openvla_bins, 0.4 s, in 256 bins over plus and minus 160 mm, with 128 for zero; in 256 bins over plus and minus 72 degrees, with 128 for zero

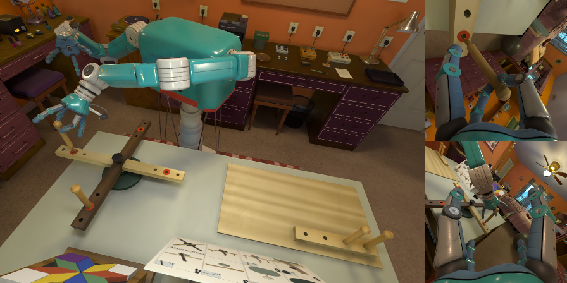R -548 -325 796, 43 72 -55, -90 32 -29, 126, tips 0 -73 123, 72 0 123, 0 72 123, -72 0 123. L -510 -44 697, -54 84 -7, 80 48 -37, 10, tips 0 12 122, 76 0 122, 0 -12 122, -76 0 121. Base. Camera 1510, 8 -69 -72

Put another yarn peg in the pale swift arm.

128 128 128 128 128 128 255 128 128 128 128 128 128 128 128 128 128 128 128 128 130 131 129 128 128 1 128 128 128 128 128 128 128 128 128 128 128 128 128 128 128
